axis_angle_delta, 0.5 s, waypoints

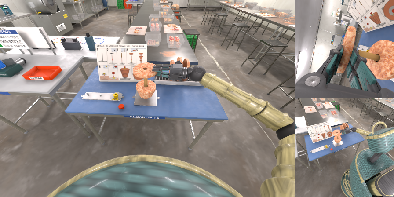R 703 21 947, 11 99 -6, -1 -6 -100, 20. Base. Head 6 47. Camera 130 8 1316, 68 7 -73, 11 -99 0

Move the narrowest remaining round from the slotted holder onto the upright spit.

position: -0.2 0.0 -9.6; rotation: 1.00 0.08 0.01 1.0; gripper: 0.0
